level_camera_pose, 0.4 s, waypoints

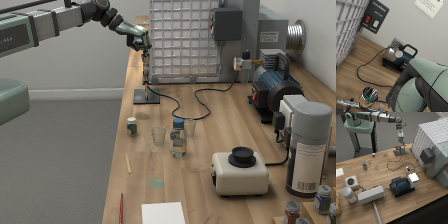R -91 388 1480, 26 97 -1, 94 -26 -22, 0, tips 21 45 80, 17 48 125, 6 43 75, -10 40 66. Camera 1442, 0 39 92, 100 1 0
R477597620526597499594474478000t500500500i500500500m500500500r500500500

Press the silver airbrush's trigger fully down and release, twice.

R478601620526597499594474478000i499500500
